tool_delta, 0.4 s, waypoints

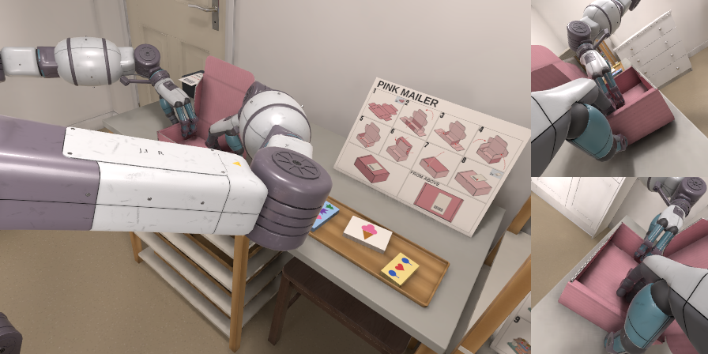R -64 614 888, 5 100 4, -78 2 63, 68, tips 21 13 153, 30 102 154, 5 102 154. L -216 603 1014, 26 95 -20, -74 33 59, 4, tips 21 -48 152, 29 -72 154, 6 -73 154. Base. Camera 641, 5 60 80, 100 -9 0

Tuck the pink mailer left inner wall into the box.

R501505431502498501479t500503500i500483500m500485500 L500499504487501500496t502493498i500505498m500504498 B500500500
